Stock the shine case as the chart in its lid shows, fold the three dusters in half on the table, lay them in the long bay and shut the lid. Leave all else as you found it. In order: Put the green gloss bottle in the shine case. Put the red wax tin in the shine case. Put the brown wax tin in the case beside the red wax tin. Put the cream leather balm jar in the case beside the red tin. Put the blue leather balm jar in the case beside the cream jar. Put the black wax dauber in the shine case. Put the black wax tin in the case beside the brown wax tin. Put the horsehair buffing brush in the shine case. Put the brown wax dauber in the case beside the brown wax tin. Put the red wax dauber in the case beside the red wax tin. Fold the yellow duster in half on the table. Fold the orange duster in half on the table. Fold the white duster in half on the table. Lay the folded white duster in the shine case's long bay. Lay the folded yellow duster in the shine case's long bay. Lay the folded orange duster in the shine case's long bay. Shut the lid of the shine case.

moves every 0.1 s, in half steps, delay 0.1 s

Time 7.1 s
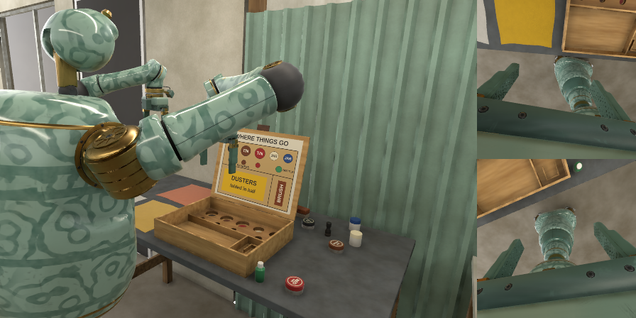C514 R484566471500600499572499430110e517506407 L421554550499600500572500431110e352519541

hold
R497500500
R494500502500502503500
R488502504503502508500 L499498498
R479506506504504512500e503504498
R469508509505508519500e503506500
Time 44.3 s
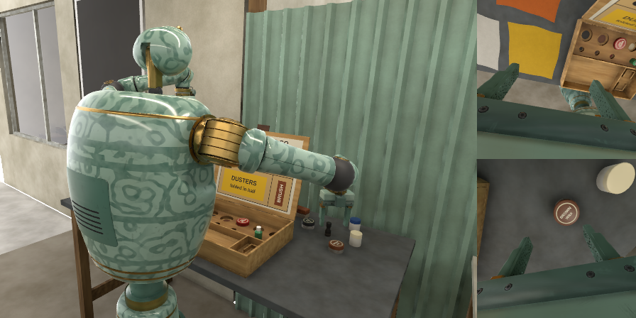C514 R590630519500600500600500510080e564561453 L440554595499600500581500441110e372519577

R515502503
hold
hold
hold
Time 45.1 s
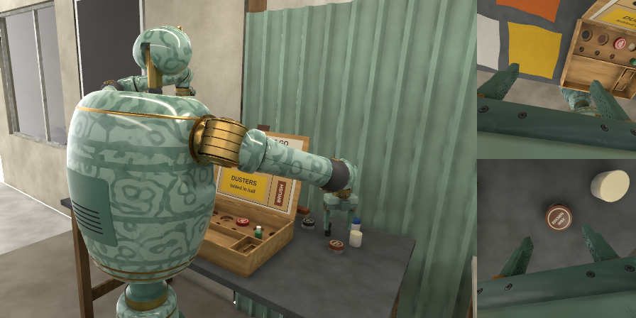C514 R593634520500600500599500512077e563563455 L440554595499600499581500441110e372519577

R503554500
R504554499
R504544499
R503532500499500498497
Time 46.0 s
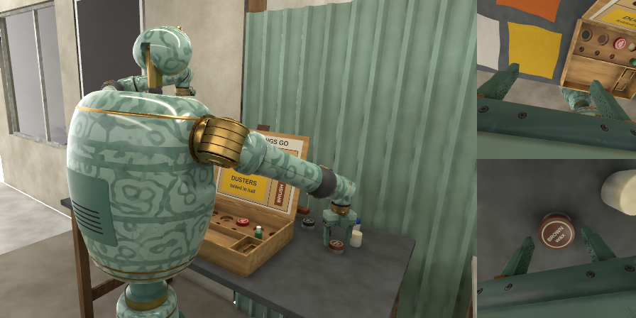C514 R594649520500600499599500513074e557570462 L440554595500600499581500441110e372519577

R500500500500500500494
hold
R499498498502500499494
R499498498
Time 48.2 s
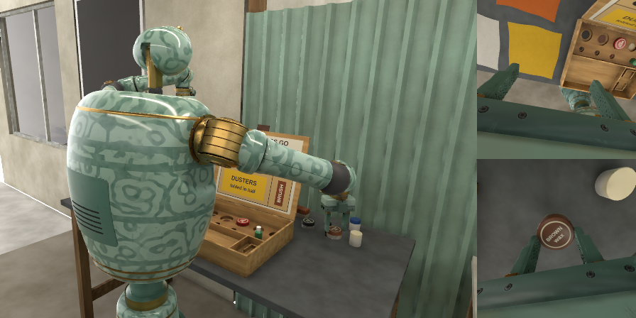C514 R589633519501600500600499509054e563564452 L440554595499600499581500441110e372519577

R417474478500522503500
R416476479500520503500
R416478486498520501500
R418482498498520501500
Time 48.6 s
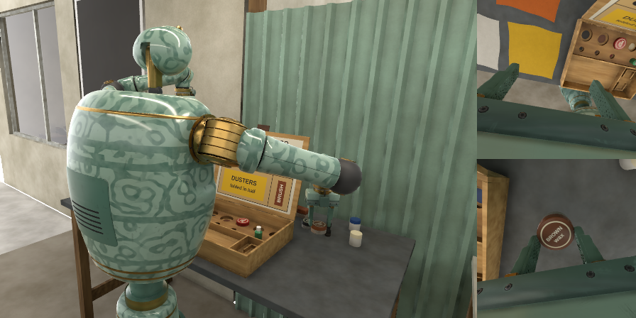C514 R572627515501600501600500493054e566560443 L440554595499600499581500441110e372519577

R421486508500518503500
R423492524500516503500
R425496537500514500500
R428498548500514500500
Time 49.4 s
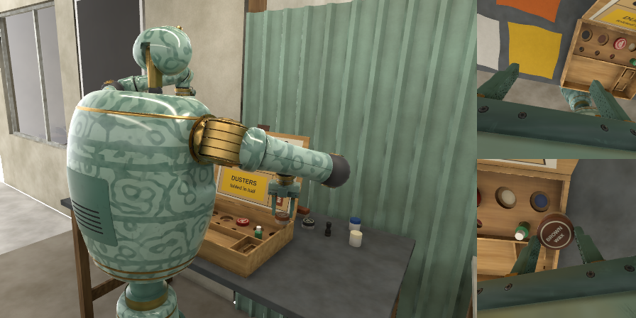C514 R540625527500600500596500470054e562560458 L440554595499600500581500441110e372519577

R430500554501512502500
R430502554503512500500
R430502554502512499500
R430500554500512500500
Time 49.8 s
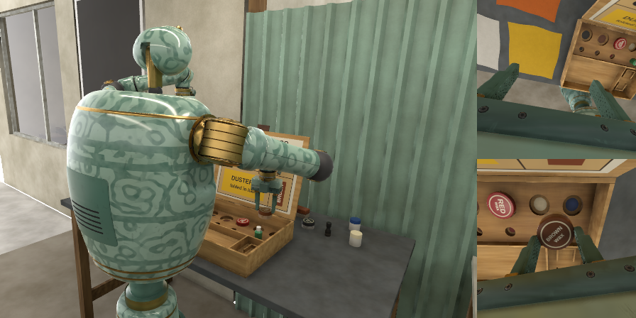C514 R523625540500600500592500461054e553561477 L440554595499600500581500441110e372519577

R430500554501512502500
R430500554503514500500
R429500555502514499500
R430500554500512500500
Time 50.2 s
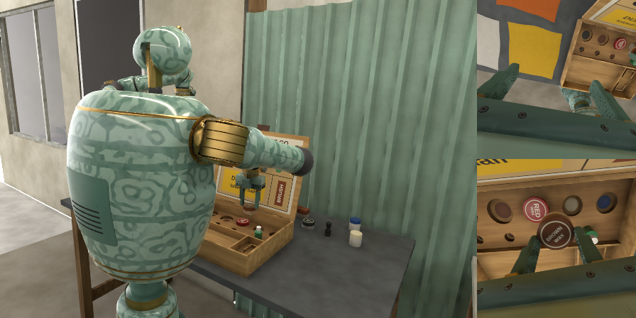C514 R510626551500600500588500453054e544561487 L440554595499600500581500441110e372519577

R430502554501512502500
R435506553503512500500
R439512549503512500500
R455524540
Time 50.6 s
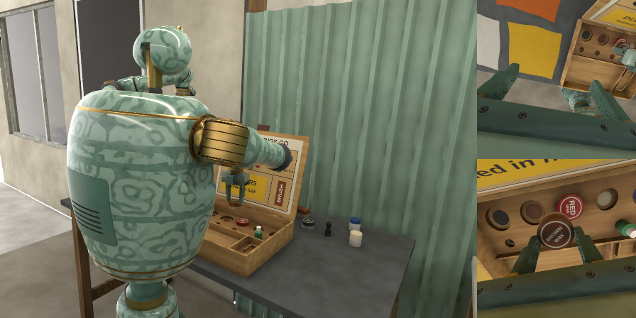C514 R494627564500600500583500444054e525562500 L440554595499600500581500441110e372519577

R473538531502504499500
R490548520
R498548514
R502540509
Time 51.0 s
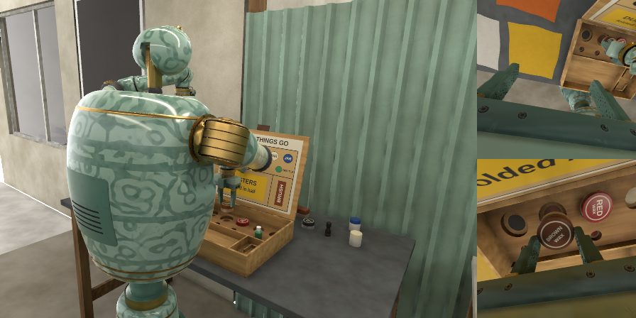C514 R489634569500600500581500441054e515565503 L440554595499600499581500441110e372519577

R502530506
R501516502
R502506499
hold
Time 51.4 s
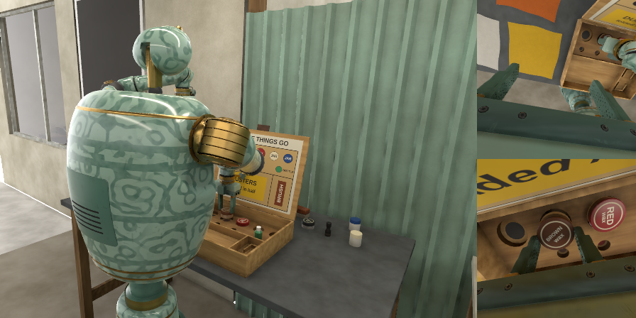C514 R489641571500600500581500441054e510568504 L440554595499600499581500441110e372519577

hold
hold
R500504500
R499508498
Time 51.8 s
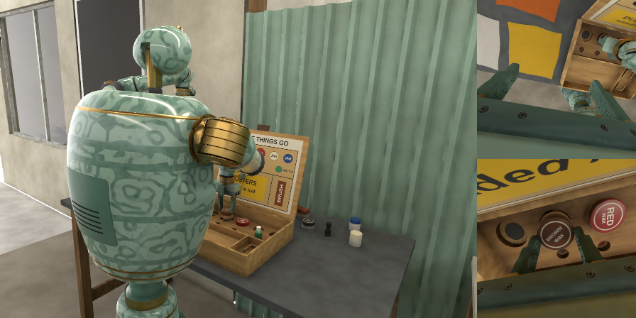C514 R489641571500600500581500441054e510568504 L440554595500600499581500441110e372519577

R497508500
R497506500
R500506500
R502506499
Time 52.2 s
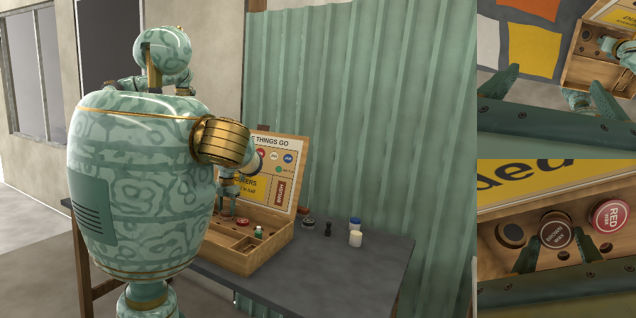C514 R488643571500600500581500441054e509569504 L440554595500600499581500441110e372519577

R500506500
R500506500
R499506498
R499506498
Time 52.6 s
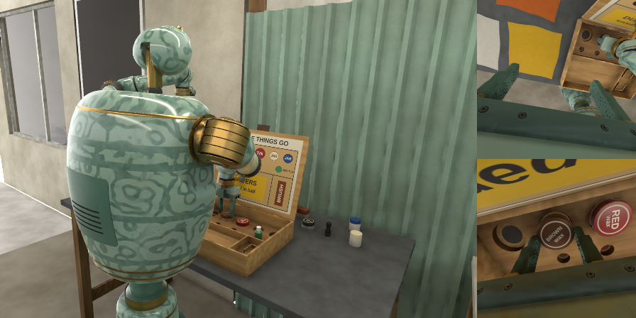C514 R489645571500600500581500441054e508569504 L440554595500600499581500441110e372519577

R499506498
R502506499
R502506499
R500506500
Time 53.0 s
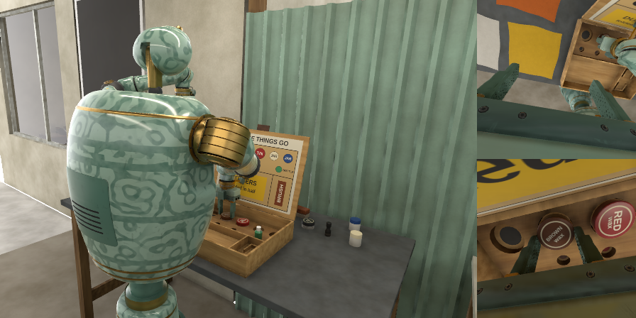C514 R489646571500600500581500441054e507570504 L440554595500600499581500441110e372519577

R499506498
R500498500
R499498498
hold
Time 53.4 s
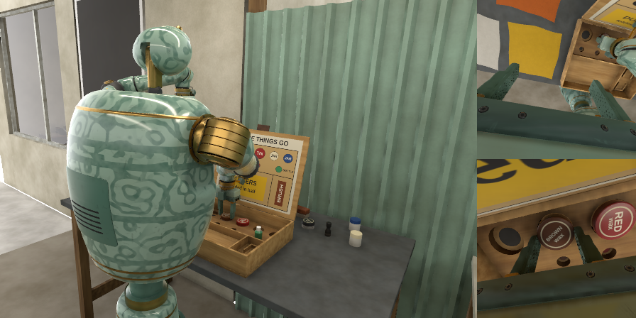C514 R489647571500600500581500441054e506570504 L440554595500600499581500441110e372519577

hold
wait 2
R500500500500500500512
hold
hold
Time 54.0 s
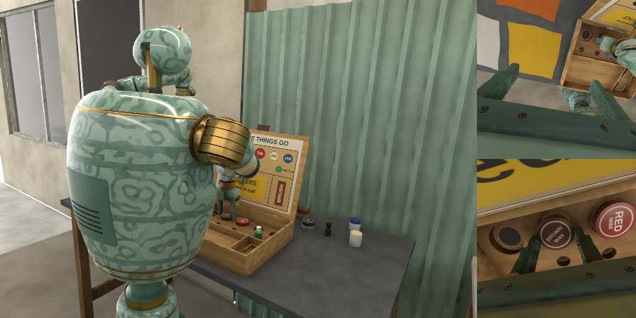C514 R489647571500600500581500441064e506570504 L440554595500600499581500441110e372519577

hold
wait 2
R500486497
R499472496
R499460493
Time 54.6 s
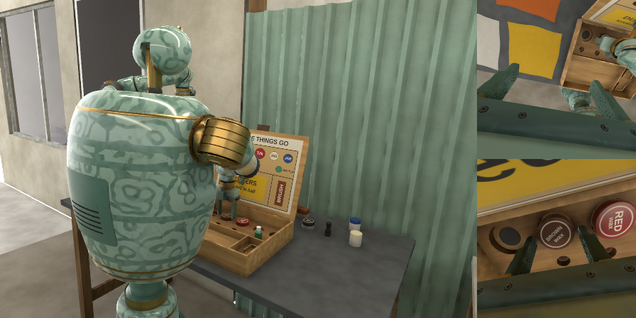C514 R489646571500600500581500441066e507570504 L440554595500600499581500441110e372519577

R501452492
R503442490
R505438486
R513438477
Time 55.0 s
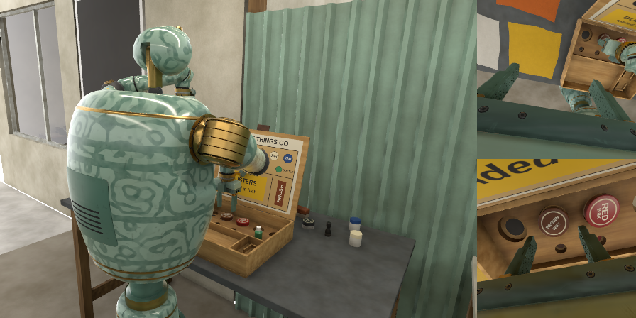C514 R489636569500600501581500441066e515567503 L440554595500600499581500441110e372519577

R524444469
R539458459
R553472454
R562484447
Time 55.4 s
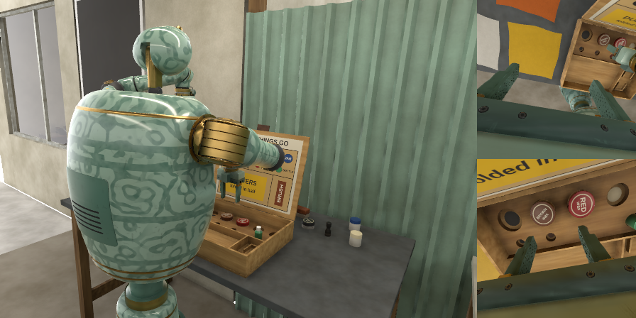C514 R495624562500600501581500441066e532561497 L440554595500600499581500441110e372519577

R566488444498500501503
R567490443
R569490442
R569490442
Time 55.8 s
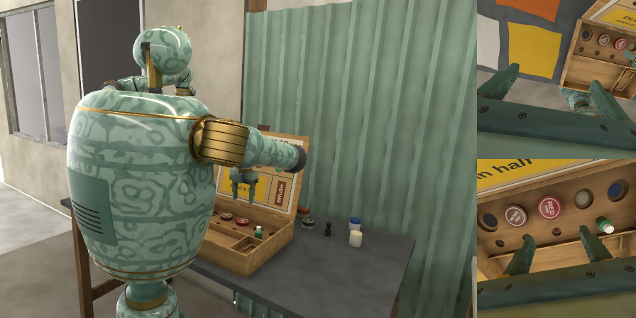C514 R508621552500600501581501442069e543560488 L440554595500600499581500441110e372519577

R569492442
R566492441
R566492441
R569490442
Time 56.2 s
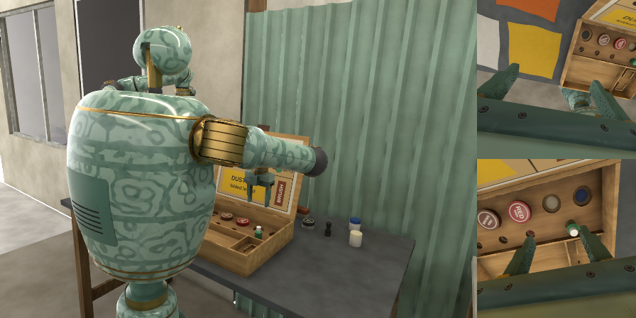C514 R522620540500600501581501442069e555559474 L440554595500600499581500441110e372519577

R569490442
R569492442
R567492443
R567490446
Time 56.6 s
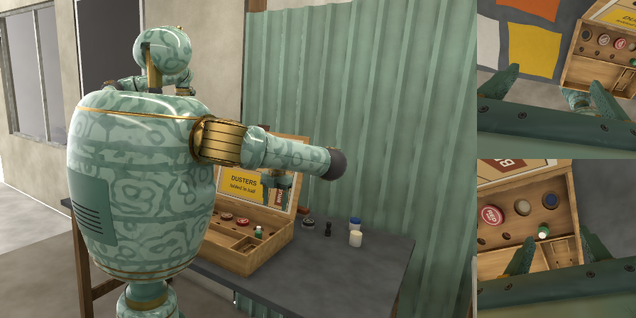C514 R537618528500600501581501442069e563556459 L440554595500600499581500441110e372519577

R568490447499500498500
R571492455
R573492464
R576492474
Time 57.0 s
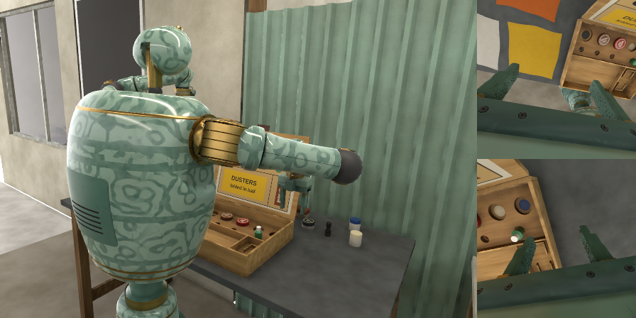C514 R554616516500600500581500442069e567554443 L440554595500600499581500441110e372519577

R578492483
R581494490
R584494498
R586494504
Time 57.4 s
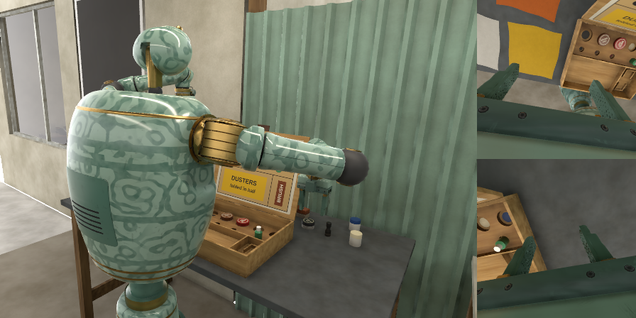C514 R568614513500600500581500442069e568553440 L440554595500600499581500441110e372519577

R585492508
R579494510
R573496509
R562496508
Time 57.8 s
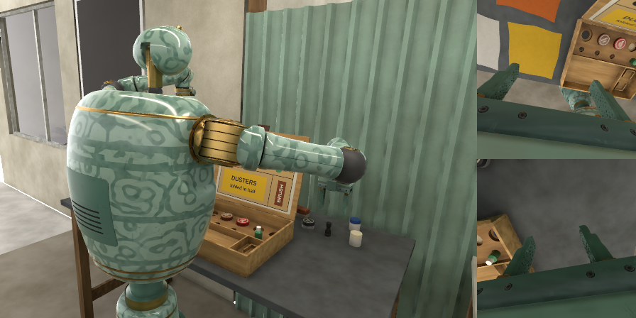C514 R588613515499600500581501442069e567553446 L440554595500600500581500441110e372519577

R552496505499500498500
R542496505
R529496505
R515496503
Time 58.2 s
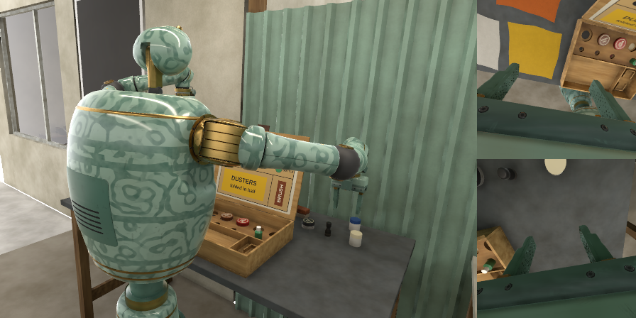C514 R598613516499600499581500442069e566553451 L440554595499600500581500441110e372519577

R506498501
hold
hold
hold
R500500497
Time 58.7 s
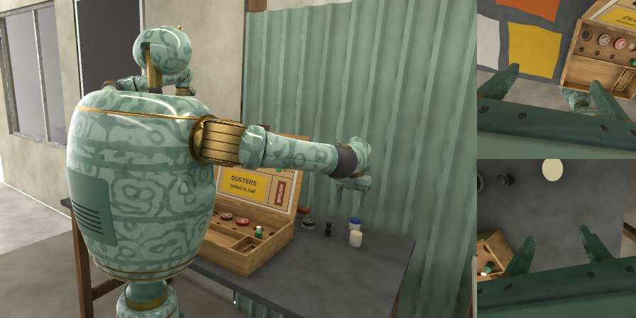C514 R600613517500600500581500442069e566553453 L440554595499600499581500441110e372519577

B500499501
R501498494500502500500 B499499503
R499498493 B499499504
R501498492 B499499504
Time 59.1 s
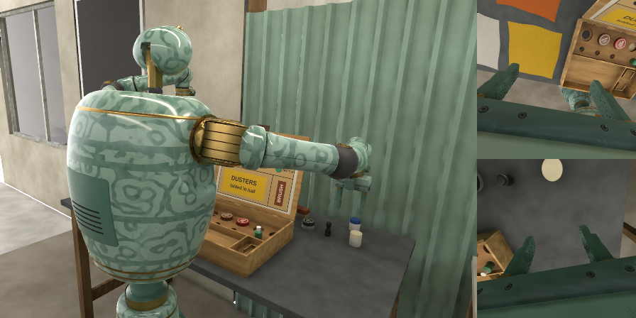C514 R601613516500600500581500441069e566553453 L439554595499600499581500442110e371519577

R501500492500502500500 B499498505
R503500490500504500500 B499497506
R503498488 B499497508
R503498485500504500500 B499497509
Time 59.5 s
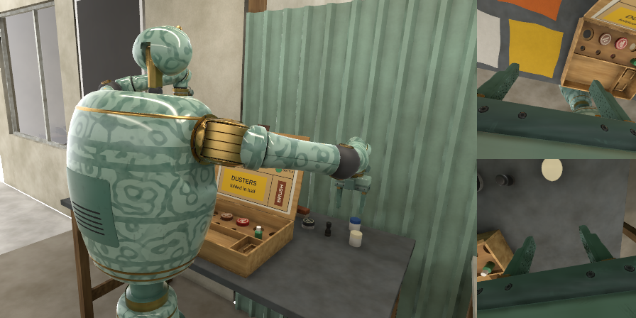C514 R601613516500600500581500441069e567553452 L437554594500600499582500443110e370519575

R502498483 B498497509
R502500483500504500500 B498496510
R504500482500504500500 B498496511
R505500481500504500500 B498496512
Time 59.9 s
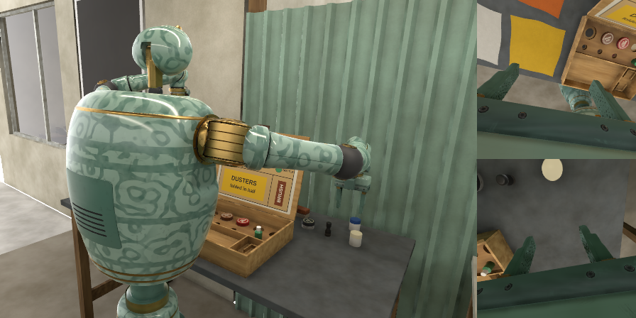C514 R600612516500600500581500441069e569553451 L434554592500600499584500445110e368519572

R504498479500506500500 B497495513
R503498478500506500500 B497494514
R505500474500506500500 B497494514
R508500474501506502500 B497494515
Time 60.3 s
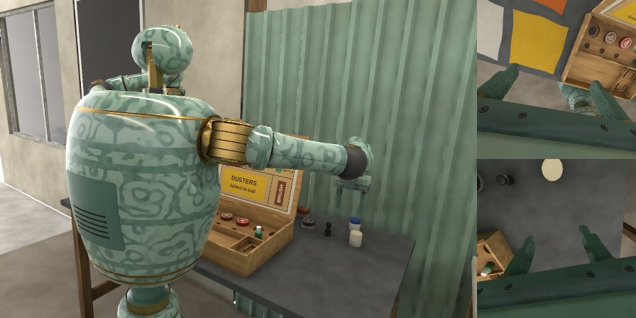C514 R600612516500600500581499441069e571552450 L430554590500600499586500449110e364519567

R508498474501506502500 B497494516
R505498474500506500500 B497494517
R505498471500508500500 B497494518
R507500470500508500500 B497493519
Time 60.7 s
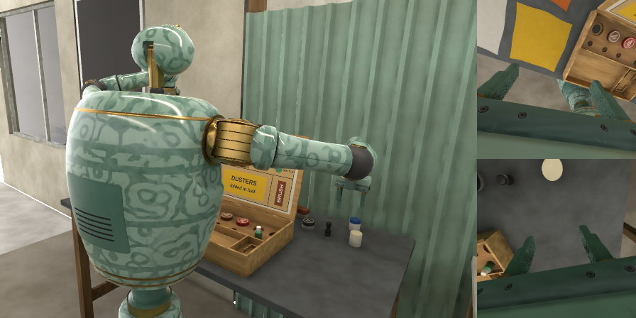C514 R600612516500600500581500441069e575552448 L424554587500600499589500454110e360519559

R507500470500508500500 B497493519
R508500468500508500500 B496493520
R507498467500508500500 B496492521
R507498467500508500500 B496492521
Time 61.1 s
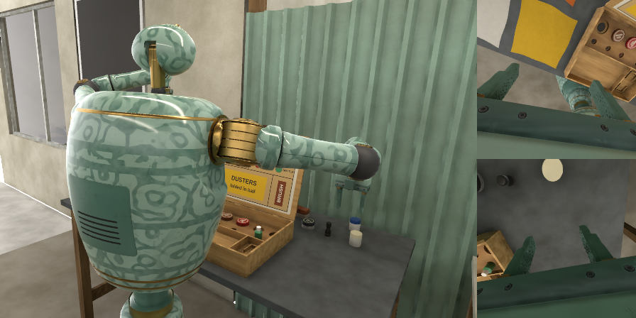C514 R600613516500600500581500441069e578551447 L418554583500600499591500459110e356519551

R510500464500508500500 B496492521
R510500464500508500500 B496492522
R507498464500510500500 B496491523
R507498464498510501500 B496491523
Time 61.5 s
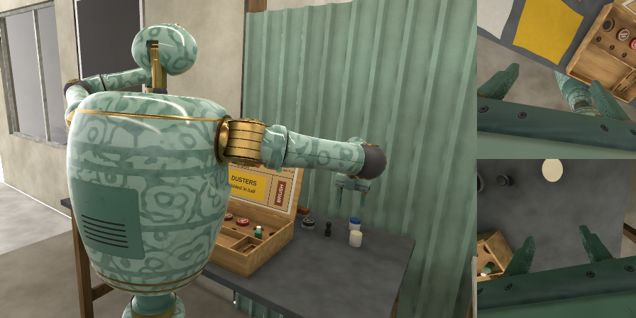C514 R600613516500600500581500442069e581550446 L413554578500600499593500464110e352519545

R508500461498508501500 B496491523
R508500461500508500500 B495491524
R508498461500510500500 B495491524
R509498460500510500500 B496491524
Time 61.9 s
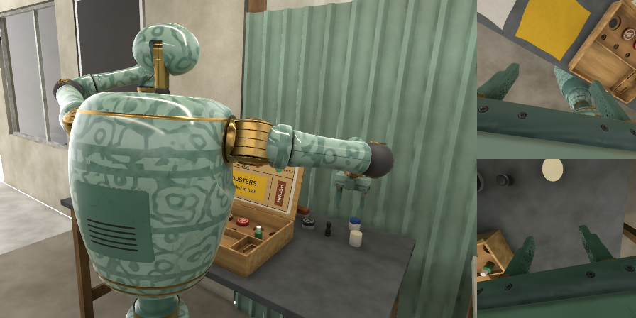C514 R600613516500600500581500442069e586549445 L406554572500600499596500472110e348519533

R511500461500510500500 B496491525
R511500461500510500500 B495491525
R509498460500510500500 B495490525
R508498458500510500500 B495490526
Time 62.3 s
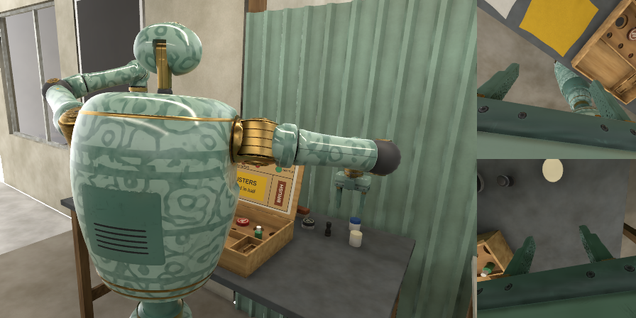C514 R600613516500600500581500441069e589547445 L400555567500600499598500478110e345519525

R510500457498510501500 B495490526
R509500460498510501500 B496490525
R509498460500510500500 B496491525
R509498460500510500500 B495491526
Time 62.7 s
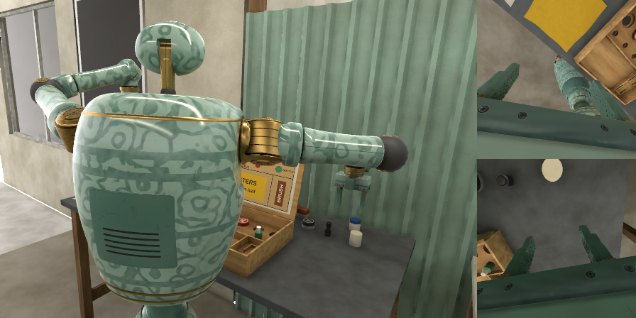C514 R601613516500600500581500442069e593545445 L395554559500600499599500486110e343519514

R508498458500510500500 B495490526
R510500457500510500500 B495490525
R512500460501510502500 B495491525
R511500461500510500500 B496491526
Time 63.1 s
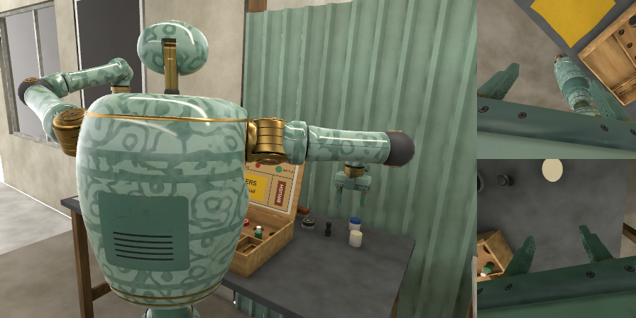C514 R600613516500600500581500442069e596542445 L389554552500600499600500493110e341519502

R508498461500510500500 B496490525
R508498461498510501500 B495490525
R511500459498510501500 B495491525
R509500460500510500500 B496491524
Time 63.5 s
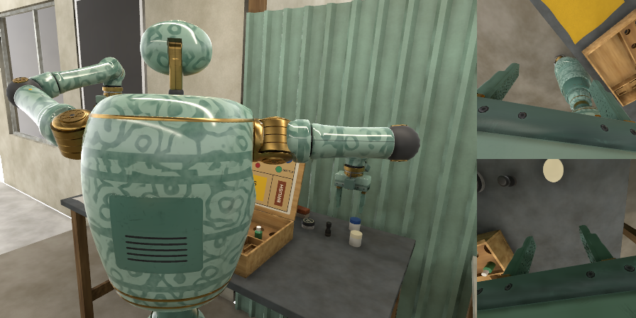C514 R600613516500600500581500442069e600538446 L384554544500600499600500501110e340519491

R509498463500510500500 B496491523
R507500464500508500500 B496491523
R509500463500508500500 B496492523
R510498464500510500500e498490468 B496492523
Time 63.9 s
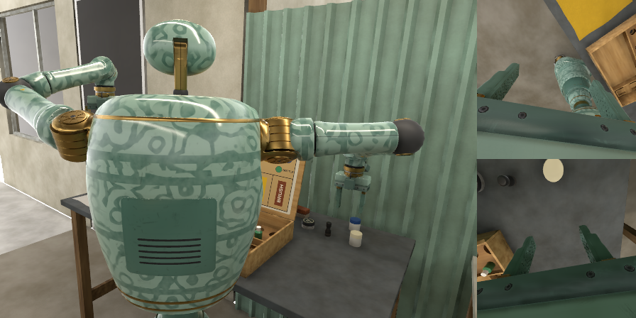C514 R600613516500600500581500442069e603534447 L380554536500600499600500509110e340519478

R509498465500510500500e498492468 B495492522
R507498467500508500500 B496492521
R509500465500508500500 B496492521
R508500468500508500500 B496492521
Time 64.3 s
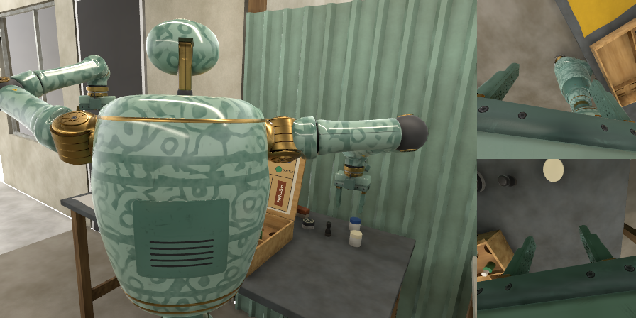C514 R600612516500600500581500441069e605531448 L377554529500600499599500515110e341519468

R507500470500508500500 B496492520
R507498470498506501500 B497493519
R508500471498506501500 B497493518
R506500472500506500500 B497493517
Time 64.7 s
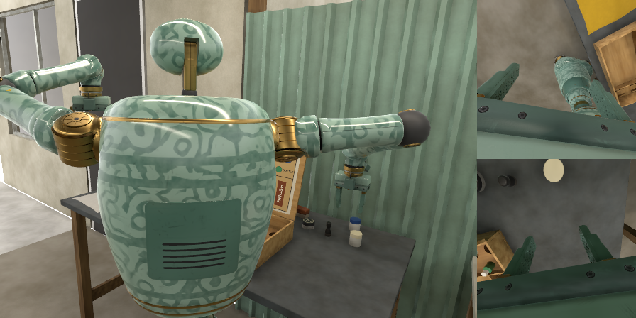C514 R600612516500600500581500442069e606529449 L375554523500600499598500520110e342519462

R506500472500508500500 B497494517
R506498472500508500500 B497494516
R506498475500506500500 B497494515
R507500477500506500500 B497495515
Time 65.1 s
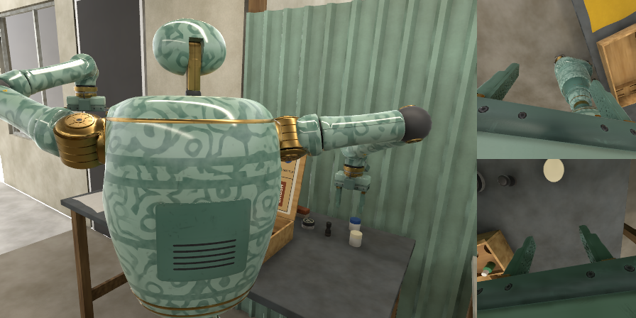C514 R600612516500600500581500442069e607527451 L373554517500600499597500525110e343519455

R506500478e498500478 B497495514
R504498479500504500500 B498495513
R505498481500506500500 B498496512
R505500484 B498496511
